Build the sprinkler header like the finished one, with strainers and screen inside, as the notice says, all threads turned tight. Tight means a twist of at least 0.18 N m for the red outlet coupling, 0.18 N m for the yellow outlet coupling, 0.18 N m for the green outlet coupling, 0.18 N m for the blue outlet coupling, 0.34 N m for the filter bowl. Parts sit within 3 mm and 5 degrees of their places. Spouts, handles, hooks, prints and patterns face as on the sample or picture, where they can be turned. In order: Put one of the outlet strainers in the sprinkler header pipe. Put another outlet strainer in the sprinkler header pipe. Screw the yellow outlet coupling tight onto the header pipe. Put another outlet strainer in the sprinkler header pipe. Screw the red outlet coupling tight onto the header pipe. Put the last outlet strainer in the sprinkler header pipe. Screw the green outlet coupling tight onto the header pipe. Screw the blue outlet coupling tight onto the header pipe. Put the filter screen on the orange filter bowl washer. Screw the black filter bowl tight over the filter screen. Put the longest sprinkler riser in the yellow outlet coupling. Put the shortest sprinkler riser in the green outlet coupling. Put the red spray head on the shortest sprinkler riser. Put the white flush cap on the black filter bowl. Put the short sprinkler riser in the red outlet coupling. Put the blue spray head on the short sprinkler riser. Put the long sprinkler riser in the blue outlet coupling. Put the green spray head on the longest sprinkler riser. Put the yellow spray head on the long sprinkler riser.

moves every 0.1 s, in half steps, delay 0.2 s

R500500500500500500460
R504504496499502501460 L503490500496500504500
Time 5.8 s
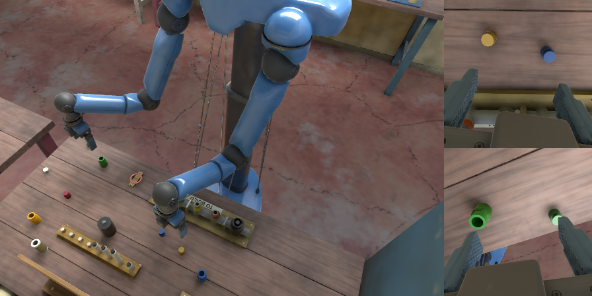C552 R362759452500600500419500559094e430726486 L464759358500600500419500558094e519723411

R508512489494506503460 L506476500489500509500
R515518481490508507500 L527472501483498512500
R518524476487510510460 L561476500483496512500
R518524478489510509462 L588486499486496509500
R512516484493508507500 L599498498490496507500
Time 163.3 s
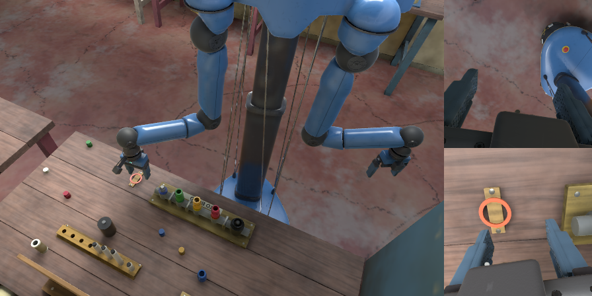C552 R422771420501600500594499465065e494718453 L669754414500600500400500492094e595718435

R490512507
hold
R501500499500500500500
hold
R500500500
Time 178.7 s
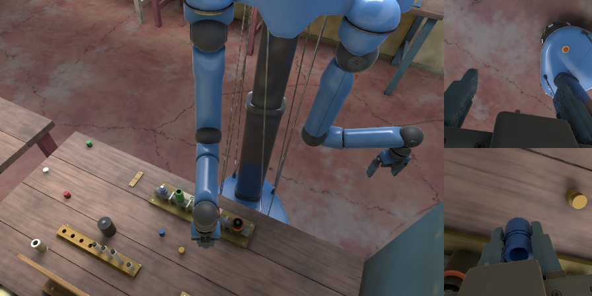C552 R494768349500600499400500497032e495714429 L669754414500600500400500492094e595718435

hold
hold
hold
B499498501
B498493503
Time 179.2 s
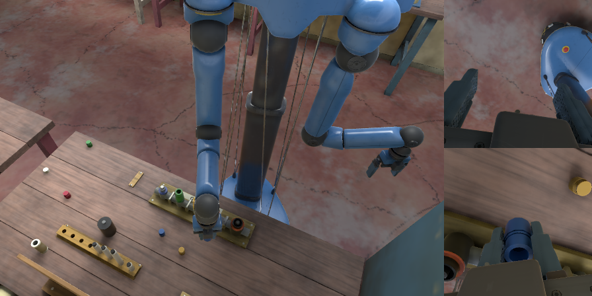C552 R495767353500600500400500491032e495715432 L669754414500600500400500492094e595718435

B496486506
B493479510
B491472513
B490467516
B489462518
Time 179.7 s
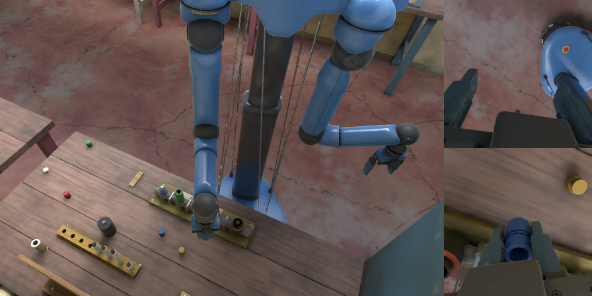C552 R493767354500600501401500489032e490715434 L666754419500600500400500490094e591718439

B487458520
B486454522
B486453524
B485451524
B485451524
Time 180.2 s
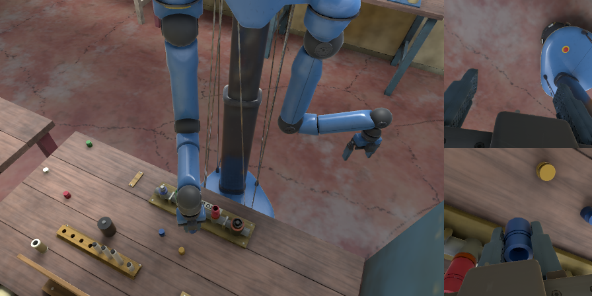C552 R478767362500600500402500481032e467715441 L645754440500600500402500482094e567718455

B485451523
B486454522
B487456521
B488460520
B489465517
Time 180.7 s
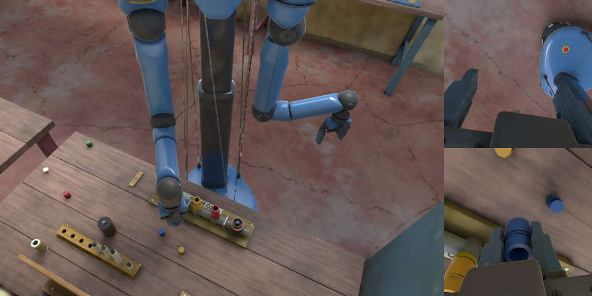C552 R464767368500600500404500473032e449715446 L624754460500600500403500474094e547718467

B491471514
B493477512
B495483509
B496489505
hold
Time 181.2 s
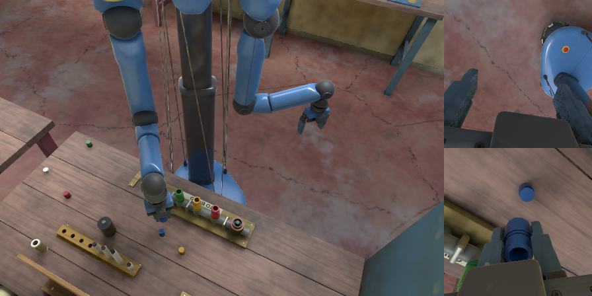C552 R452767371500600500406500467032e433715448 L606754473501600500405500468094e530718475

hold
R503500500
hold
hold
hold
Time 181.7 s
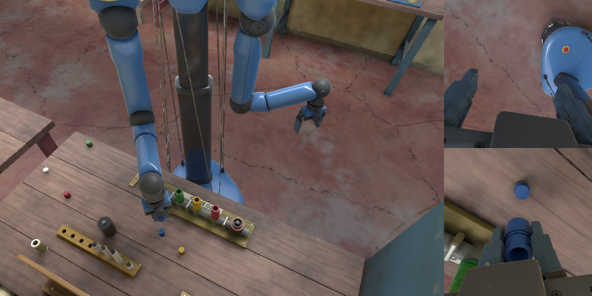C552 R451767372500600500406500466032e431715448 L604754475500600500406500467094e527718476

hold
hold
hold
hold
R500488523500492500500
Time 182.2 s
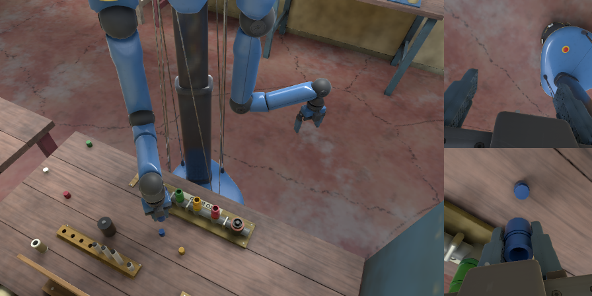C552 R451767372500600500406500466032e431715448 L604754475500600500406500467094e527718476

R496476547500482500500
R493470571500474500500
R493466585500470500500
R494470589500468500500
R496478585500468500500
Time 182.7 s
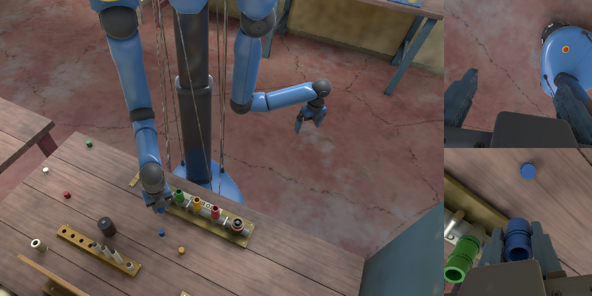C552 R450763381500600500411500455032e429717457 L604754475500600500406500467094e527718476

R497492567501474501500
R496502547503482500500
R499504524501490499500
hold
R500500500
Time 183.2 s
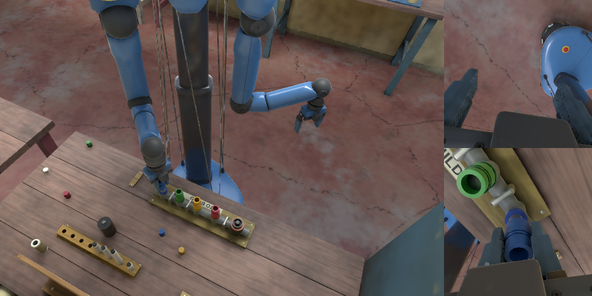C552 R449758401500600500426500433032e423718474 L604754475500600500406500467094e527718476

hold
R500502500
R500514500
R499526499
R499526499
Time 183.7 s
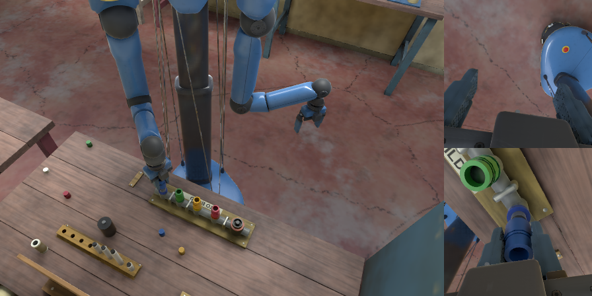C552 R449759402500600500426500432032e423718475 L604754475500600500406500467094e527718476

R500518500
R500516500
R500518500
R500510500
R500504500
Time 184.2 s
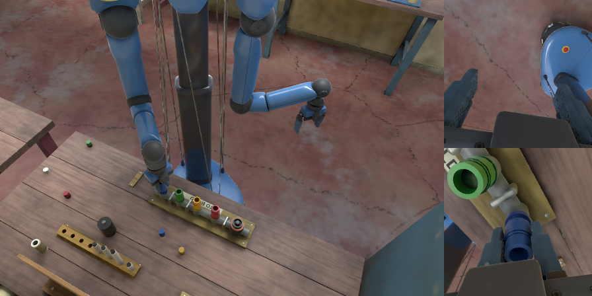C552 R449765402500600500426500432032e422718476 L604754475500600500406500467094e527718476

hold
hold
R500504500500542500500
R500504500500584500500
R500504500500596500500
R500504500500598500500
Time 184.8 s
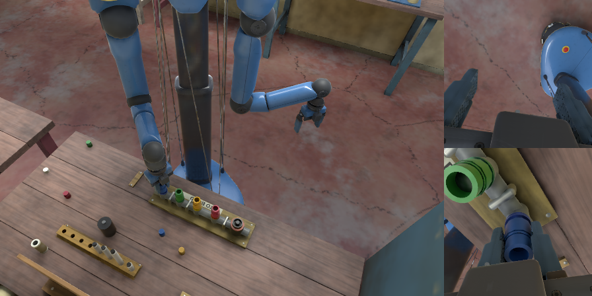C552 R449766402500600500418500442032e422718476 L604754475500600500406500467094e527718476

R499504499500598500500
R499504499500598500500
R500502500500598500500
R500502500500598500500
R500502500500598500500
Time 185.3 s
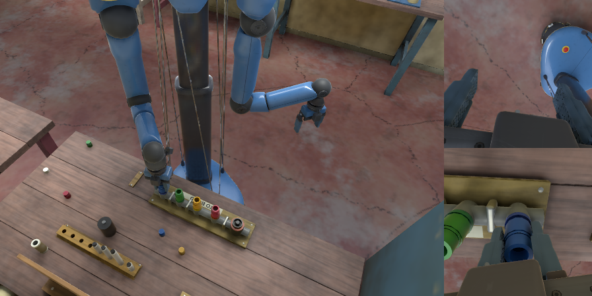C552 R449766402500600500408500539032e422718476 L604754475500600500406500467094e527718476

R500502500500598500500
R499502501500600500500
R499502501500600500500
R499502501501598499500
R499502501501598499500
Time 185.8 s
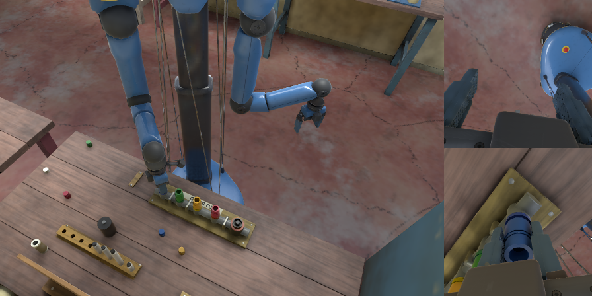C552 R449766402500600500468500595032e422718476 L604754475500600500406500467094e527718476

R500500500500598500500
R500500500500598500500
R500500500500598500500
R500500500500590500500
R500500500500554500500
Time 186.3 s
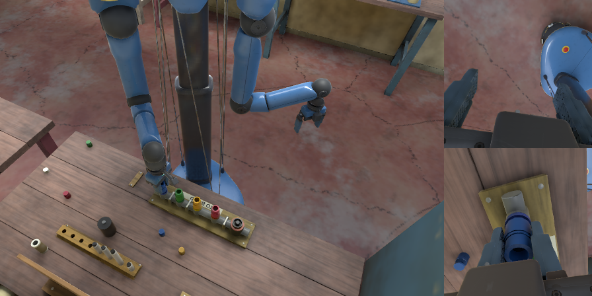C552 R449766402500600500558500582032e422718477 L604754475500600500406500467094e527718476

R500500500500518500500
hold
hold
R500500500500500500511
hold
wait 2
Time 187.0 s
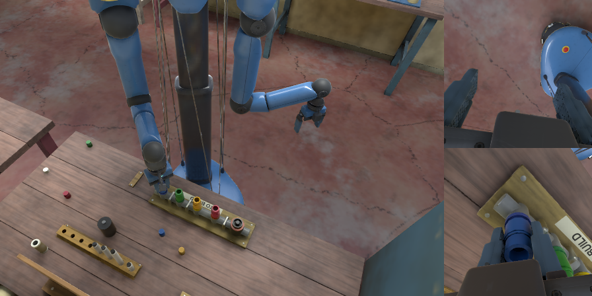C552 R449766402500600500587500550032e422718477 L604754475500600500406500467094e527718476

hold
hold
R500500500500492500500
R500500500500456500500
R500500500500418500500
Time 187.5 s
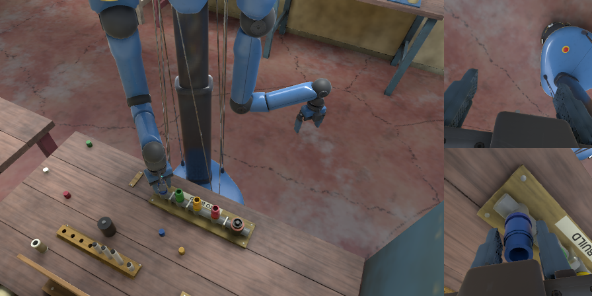C552 R449766402500600500586500552043e422718477 L604754475500600500406500467094e527718476

R500500500500402500500
R500498500500398500500
R500498500500398500500
R500500500500398500500
R500500500500398500500
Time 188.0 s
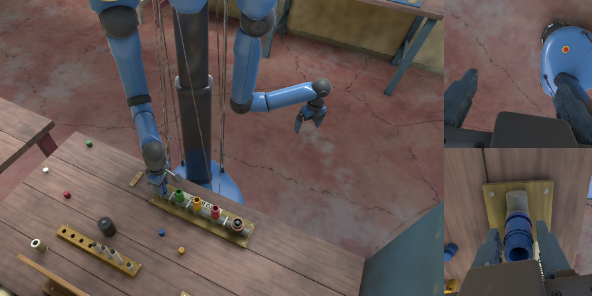C552 R449766402500600500523500597043e422718477 L604754475500600500406500467094e527718476

R500500500500398500500
R500500500500398500500
R500500500500398500500
R500500500500398500500
R499500501500398500500
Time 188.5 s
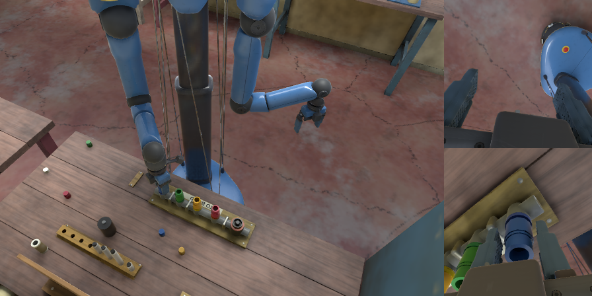C552 R449766402500600500431500573043e422718476 L604754475500600500406500467094e527718476

R499500501501398501500
R500498500501398501500
R500498500500396500500
R500500500500396500500
R500500500500398500500
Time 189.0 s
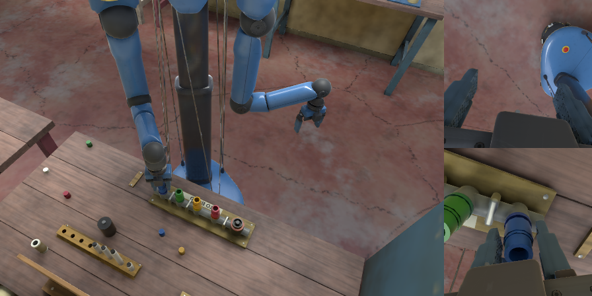C552 R449766402500600500401500483043e422718476 L604754475500600500406500467094e527718476

R500500500500398500500
R500500500500398500500
R500500500500398500500
R500500500500398500500
R500500500500398500500
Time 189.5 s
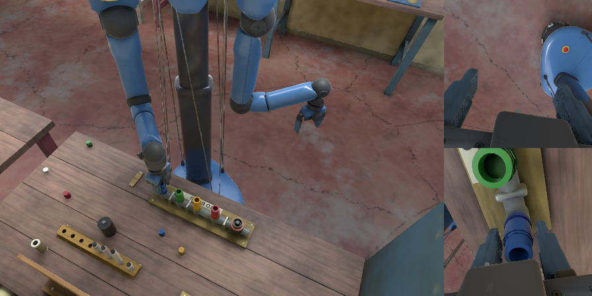C552 R449766402500600500460500408043e422718476 L604754475500600500406500467094e527718476

R500500500500398500500
R500500500500398500500
R500498500500398500500
R500498500500398500500
R500500500500398500500
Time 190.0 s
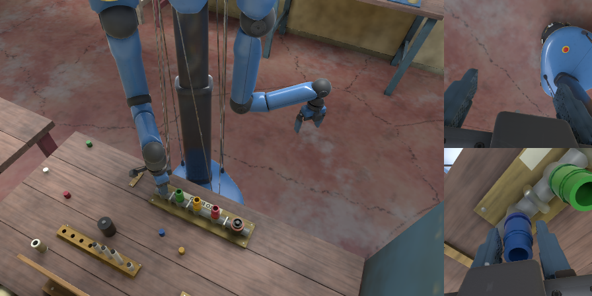C552 R449766402500600500554500416043e422718476 L604754475500600500406500467094e527718476

R500500500500398500500
R500500500500398500500
R500500500500404500500
R500500500499442499500
R500498500499480499500
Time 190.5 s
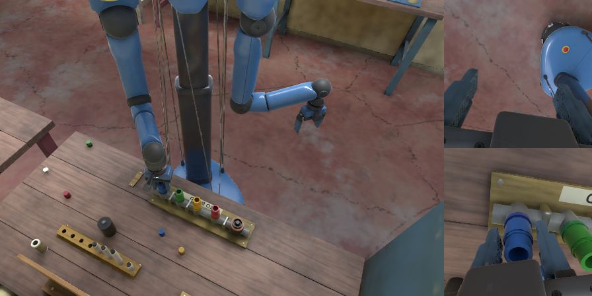C552 R449766402500600500600500498043e422718476 L604754475500600500406500467094e527718476

hold
hold
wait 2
R501500501
hold
hold
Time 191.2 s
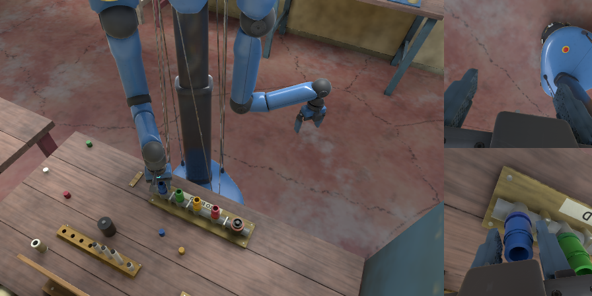C552 R449766402500600499599500516043e422718477 L604754475500600500406500467094e527718476

hold
R500500500500500500460
R500500500500500500460
R500500500500500500460
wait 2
R501498501500500500467
hold
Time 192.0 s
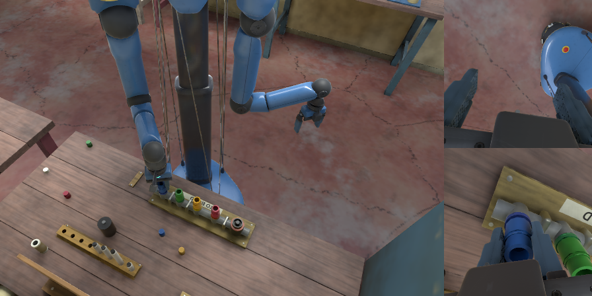C552 R449766402500600499599500516032e422718477 L604754475500600500406500467094e527718476

hold
R501498501500524500500
R501498501500566500500
R501498501501594499500
R501498501501602499500
R501498501500602500500
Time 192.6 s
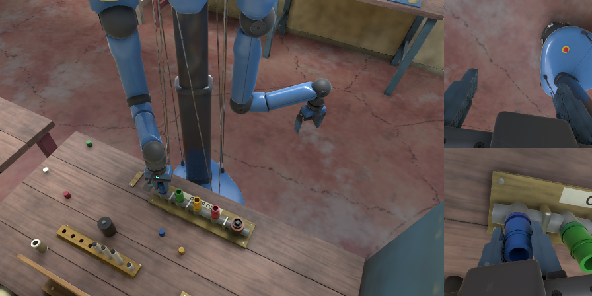C552 R449766402500600499596500473032e422718477 L604754475500600500406500467094e527718476

R501498501500602500500
R501498501501602499500
R501498501500604500500
R501498501500604500500
R501498501500602500500
